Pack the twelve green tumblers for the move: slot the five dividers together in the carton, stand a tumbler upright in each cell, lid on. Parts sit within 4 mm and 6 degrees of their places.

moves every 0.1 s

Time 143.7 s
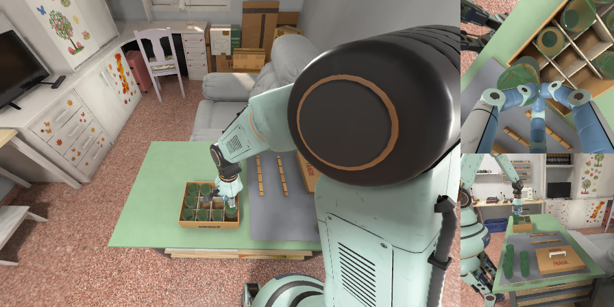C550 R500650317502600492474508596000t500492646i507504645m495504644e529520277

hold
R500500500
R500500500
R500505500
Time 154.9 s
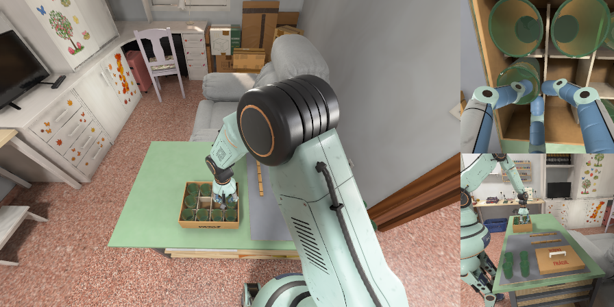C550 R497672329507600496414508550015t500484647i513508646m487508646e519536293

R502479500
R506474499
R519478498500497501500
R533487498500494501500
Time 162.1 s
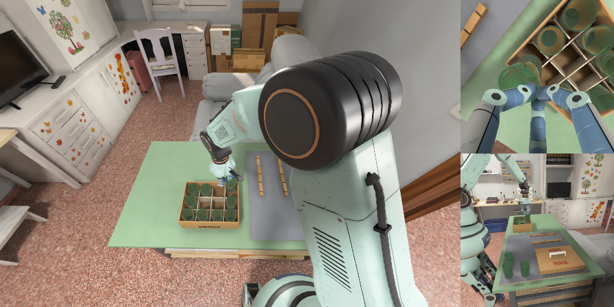C550 R496650338508600502404509474000t500492646i502505644m496504646e524527285

R501503500501500499500
R500508500503500498500
R500520500503501497500
R500530501502501497500
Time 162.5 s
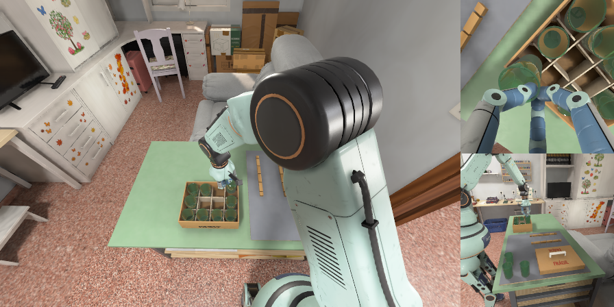C550 R496657338512599505404513475000t500492646i502505644m496504646e522529287

R500534501
R500533500501500500500
R500527499t501526481
R500519499t501526482m523478478
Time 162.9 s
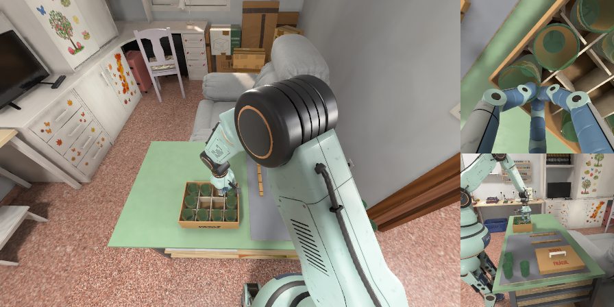C550 R496669338512599506404513476000t500492646i502505644m495503646e518537293

R500512500t501526482
R500508501t501521487i482487484m518483484
R500505500t500507496i493495495m507494495
Rt500499500i501500500m499500500
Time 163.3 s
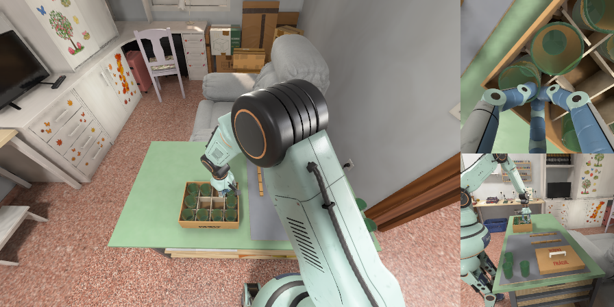C550 R496672338512599507404513476000t500491647i502505644m495504646e517539295

Rt500497500i503502500m497501500
Rt500496500i505503500m496502500
R501501500t500496499i508502502m493503500
hold
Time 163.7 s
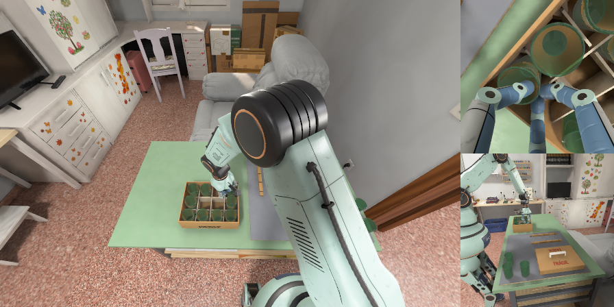C550 R496673338512599506404513476009t500486646i508507645m490506646e517539295

Ri505500502
hold
Ri502500501m500500501
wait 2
R500493500t500498501i503501501m498501500
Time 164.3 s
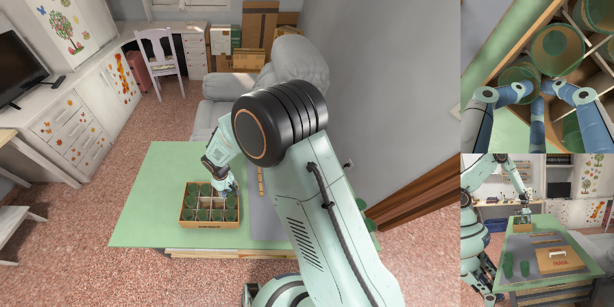C550 R496673338512599506404513476013t500485646i512507646m488507647e517539295

R500486500
R502479499i502501500
R507475498t500499500
R521479493
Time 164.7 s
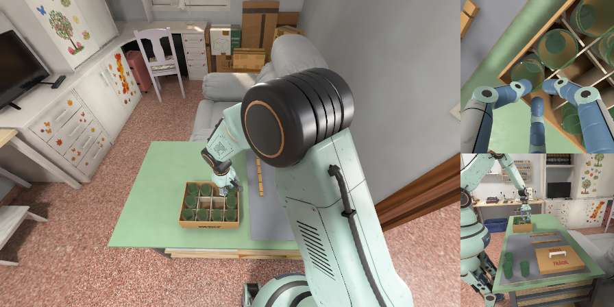C550 R499663338512599507404513476017t500483647i514508647m486509647e520533291

R536486488499501501500
R546493485499501502500
R550498484499501502500
R552500483499502501500
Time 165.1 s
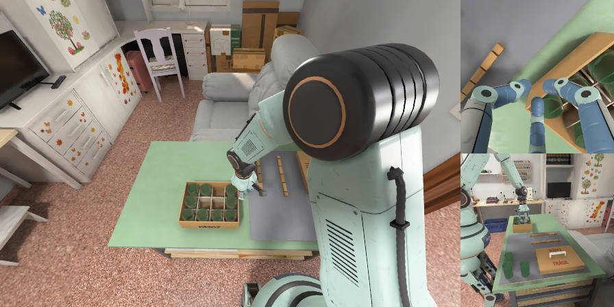C550 R516661332509599505403510477018t500483647i514508646m486509647e531525286

R552500483499502501500
R552500482499501501500
R551500483499501501500
R552500483499502501500
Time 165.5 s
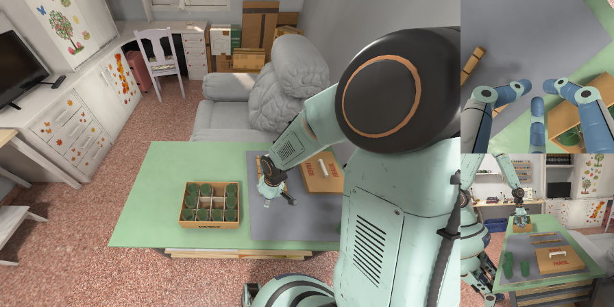C550 R539661324507600504403507479018t500483647i514508646m486509647e544521284

R552500483
R552500483499501501500
R551499483499501501500
R552499483499502501500
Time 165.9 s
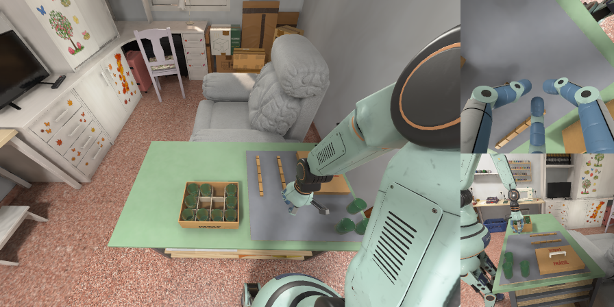C550 R564661315504600502402504481018t500483647i514508646m486509647e556518280

R552500483
R552500483499501501500
R552500483499501501500
R552500483499502501500
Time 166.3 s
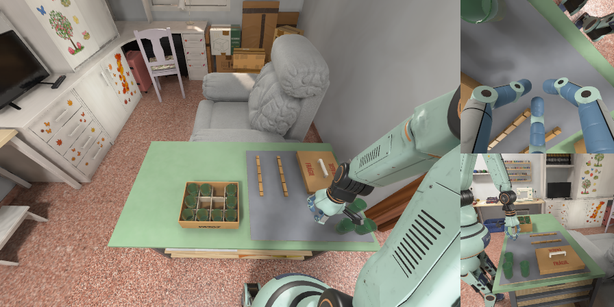C550 R587661307501600501401502483018t500483647i514508646m486509647e569518277

R552501483499502501500
R548503484499501501500
R543505487
R530506491
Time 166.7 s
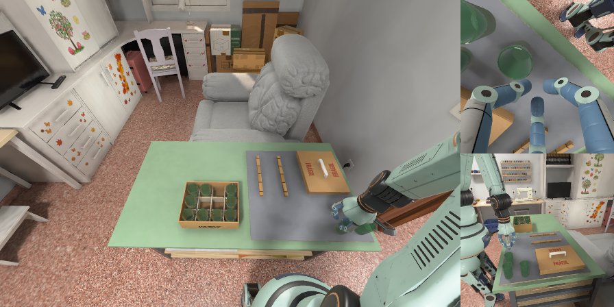C550 R606662301499600501401499485018t500483647i514508646m486509647e581520275

R517506495
R507504498
hold
hold
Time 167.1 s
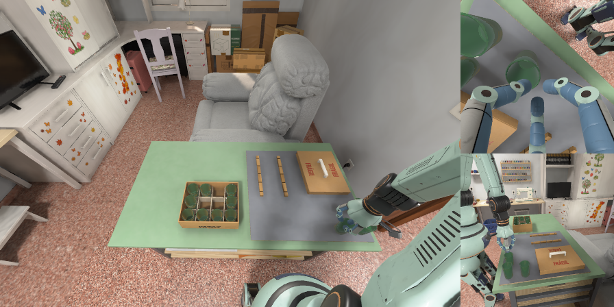C550 R609663300500600500401500484018t500483647i514508646m486509647e585521275

R500504500
R500508500
R499513500
R499516499t500505500i496498500m504497500
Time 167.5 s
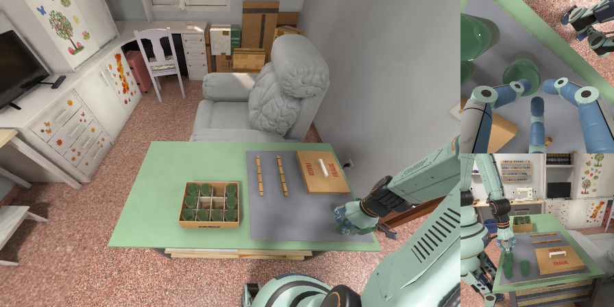C550 R609667300500600500401500485018t500483647i514508646m486509647e586523277

R500514499
R501509500500501500500t500505500i496497500m505497500
Rt500505500i496497500m505497500
R500501500t500505500i496497500m505497500
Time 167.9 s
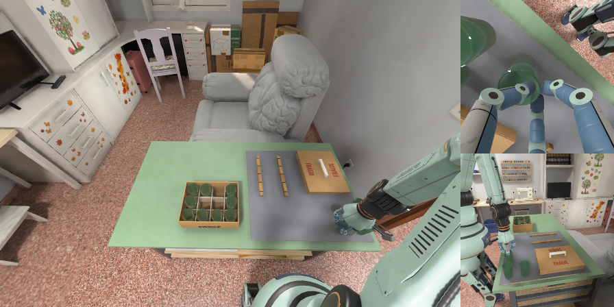C550 R609671300500600500401500485005t500490647i510505647m491505647e589526280

Rt500505500i495497500m501499500
Rt500502499i498499499m503498498
Rt500511493i487492491m515491490
Rt500520487i476486481m526485480
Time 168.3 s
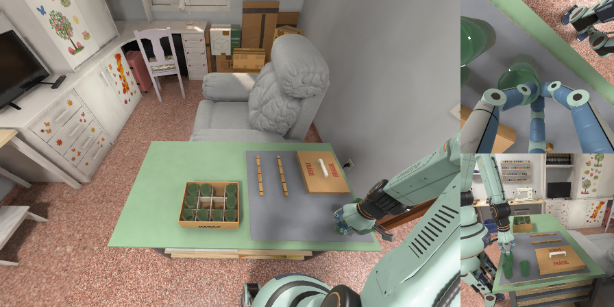C550 R609671300500600500401500485000t500492646i506505646m493505646e589526280

R500499500t500526481i471482473m531481472
R500493500t500525483i472482475m529482474
R500485500t500525483i478482479
R500472500i476482477m526481476
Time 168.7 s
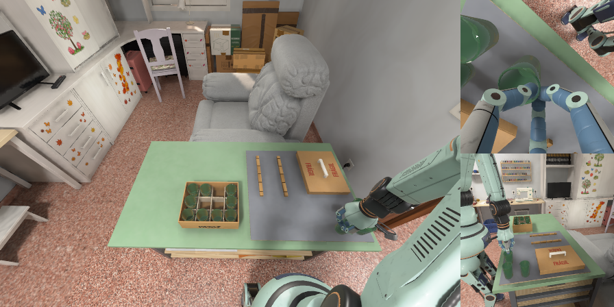C550 R609666299500600500401500485000t500493646i502505644m496505645e587524278

R498461501
R491457503
R483460505500498500500
R473473507500492500500
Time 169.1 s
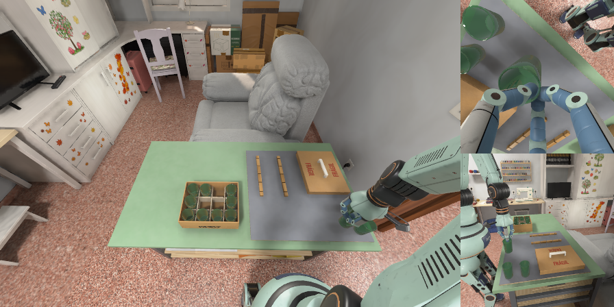C550 R604649301501600501402501483000t500492646i501505644m495504646e575514266

R464488510500487500500
R456496513500485500500
R449499514501484500500
R447500514501484500500
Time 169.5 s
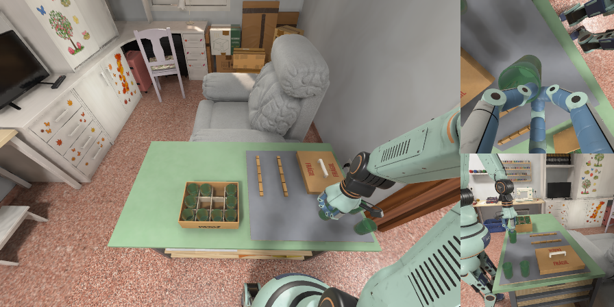C550 R584647307502600501408502461000t500492646i501505644m495504646e565511264

R447500514501484500500
R446500515501485500500
R446500515501485500500
R447501514501485500500
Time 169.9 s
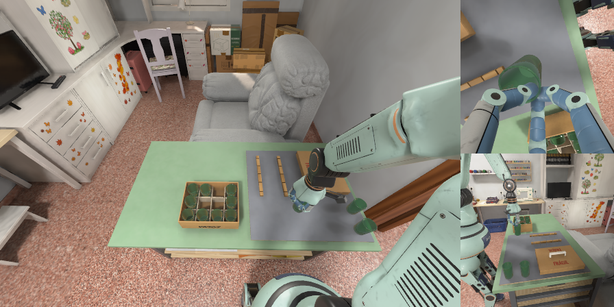C550 R564647312503600502418504443000t500492646i501505644m495504646e557511265

R447501514501484500500
R446500515501484501500m526481476
R445500515501484501500
R446500515501485500500
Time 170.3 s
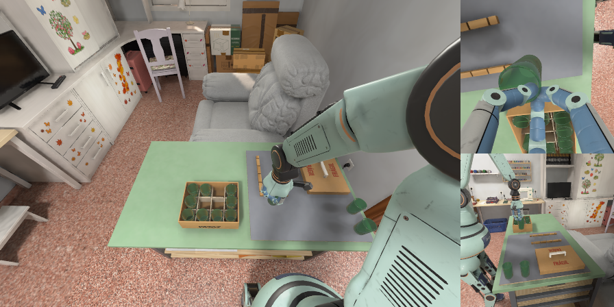C550 R537647319503600504436505423000t500492646i501505644m495503646e548512269

R447501515501485500500
R447501515501485500500
R447501515501484500500
R447500514501484501500
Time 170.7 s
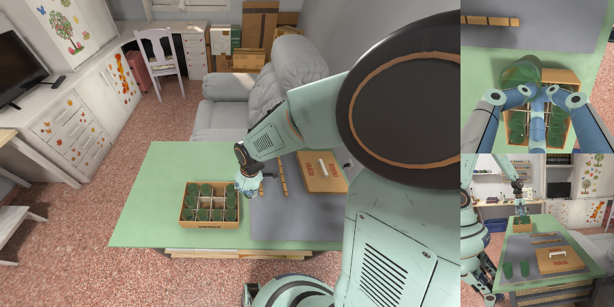C550 R517647325503600506453507412000t500492646i501505644m494503646e538516274

R450500514501484501500
R459501511501482500500
R466502509501482500500
R467503509501488500500
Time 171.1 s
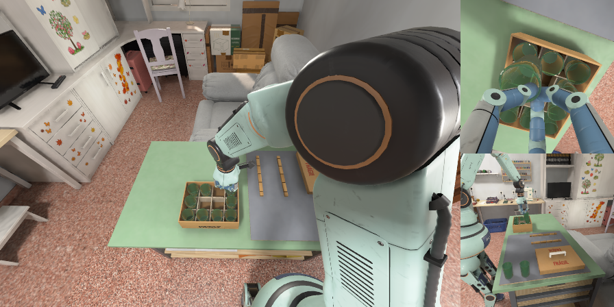C550 R497648331502600508480508402000t500492646i501505644m494503646e529520277

R466504510501495500500
R472506508
R484507505
R493504502500500501500
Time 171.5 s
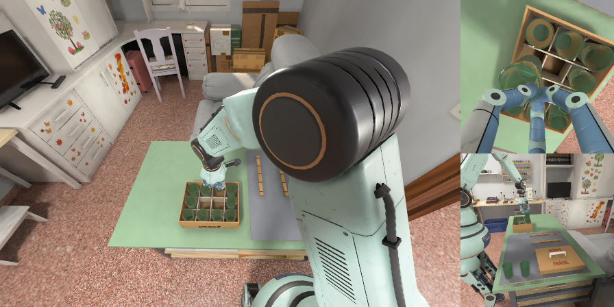C550 R486650334502600509482509402000t500492646i501505644m494503646e522525281

hold
hold
hold
R499505501502500499500t501525482m525481476
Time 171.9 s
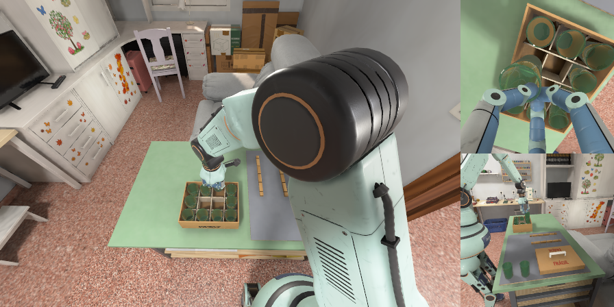C550 R486650334502600509482509402000t500492646i501505644m494503646e522525281

R498510501503500499500
R497521500503500499500
R498530500503500499500
R499534500
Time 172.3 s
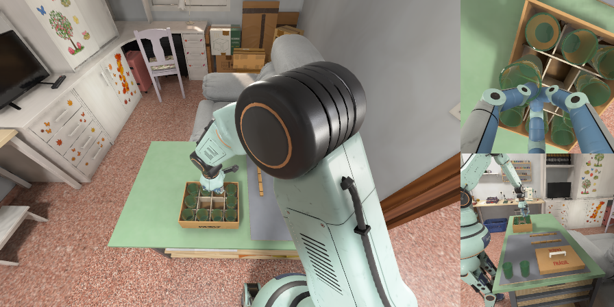C550 R485661334503599513483513402000t500492646i500505643m494502646e518529284

R500532501
R500526501
R500519500
R500512499
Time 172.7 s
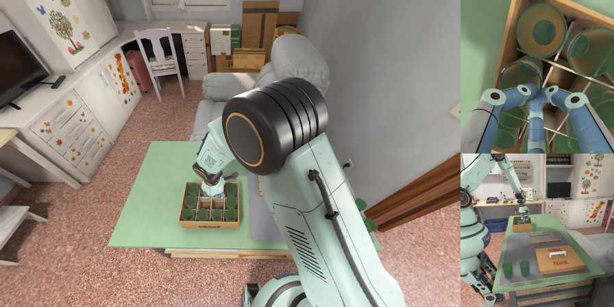C550 R485671334503599513483513402000t500492646i500505643m493502646e514536290

R500508500t501520487i483486484m521486483
Rt500507496i494495495m508495495
Rt500499500i501500500m499500500
R500502500t500497500i503501500m498501500
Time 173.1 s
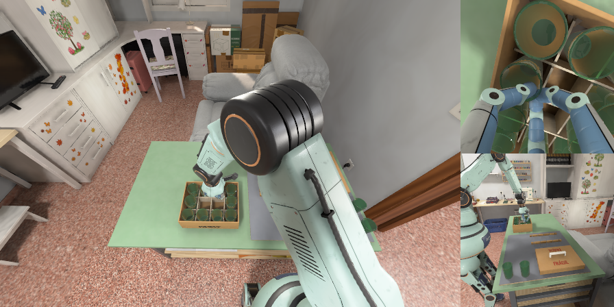C550 R485672334503599513483514402000t500490646i500505643m492503646e513537291

Rt500496500i505502501m496502500
Ri504502501
Rt500498500
Ri501500500
Ri505500501m499502500
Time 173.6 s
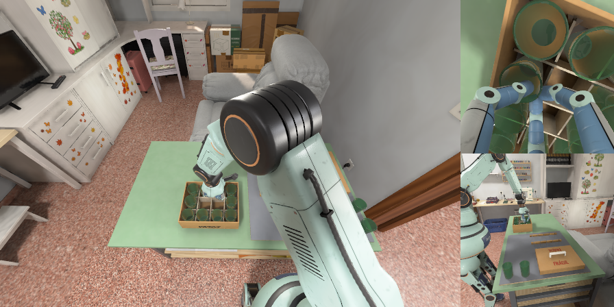C550 R485673334503599513483513402007t500486646i504507644m488505646e513538291

Ri506500502
Ri506500502
hold
hold
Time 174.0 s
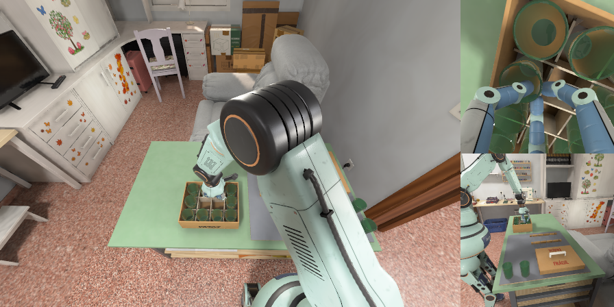C550 R485673334503599513483513402011t500486646i510507646m488506646e513538291

R500493500t500497500i504501500m498502500
R501486500
R502478499i503501500
R506474499
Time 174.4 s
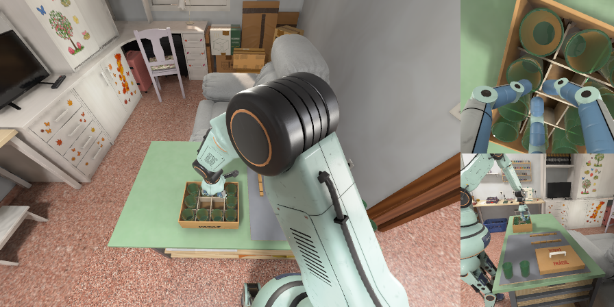C550 R486666334503599513483514402017t500483646i514508646m486508646e515534288

R517479499499503500500i501500501
R531487498499506500500
R542494497499510501500
R548497496499514501500
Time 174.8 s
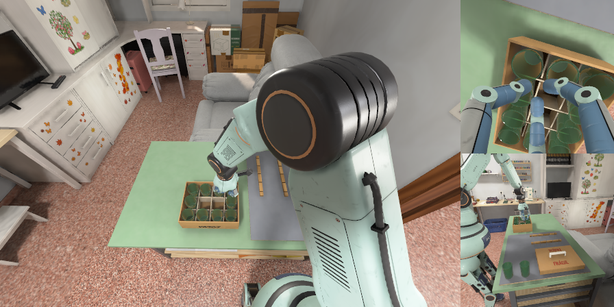C550 R501661333503599512471512405018t500483646i515508647m486508646e524527285

R552499496499515501500
R553500496499514501500
R554500495499514500500
R554500495499513500500
